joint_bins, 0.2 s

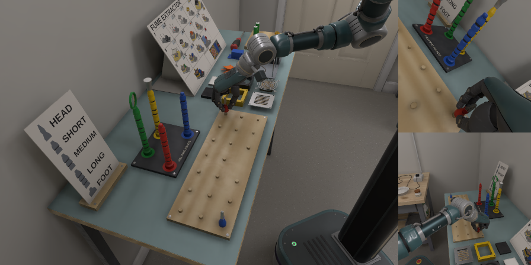R joints -36 24 25 117 25 -53 13, 315 -399 868, 0 -1 -100, 94 -33 1, 8, tips 15 35 124, 24 58 126, 6 58 125, -9 40 59, -21 40 53. Torso joints 840. Base. Camera 639 293 1487, -22 -69 -69, -93 36 -7

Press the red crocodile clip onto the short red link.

124 137 142 151 138 105 135 0 128 128 128 128 128 128 128 128 128 128 128 128 128 128 128 128 128 128 128
